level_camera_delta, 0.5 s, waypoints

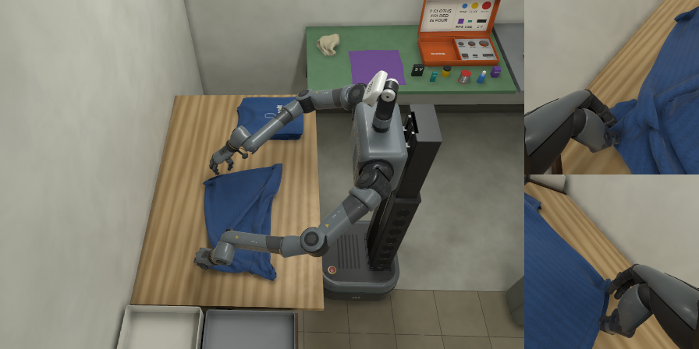R -264 1675 1228, -1 100 -1, -96 -1 -27, 42, tips 17 19 123, 26 76 124, 6 77 124, -15 76 121. L -305 1711 770, 0 100 0, 92 0 -39, 2, tips 16 -35 124, 24 -54 125, 6 -53 125, -13 -47 121. Base. Camera 1758, -4 81 58, 100 5 0

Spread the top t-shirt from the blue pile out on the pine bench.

R465516507500495499476t501520496i499487498m500491498r500495500 L500500500500500500498t504468486i499517492m500511495r500500500 B500500500
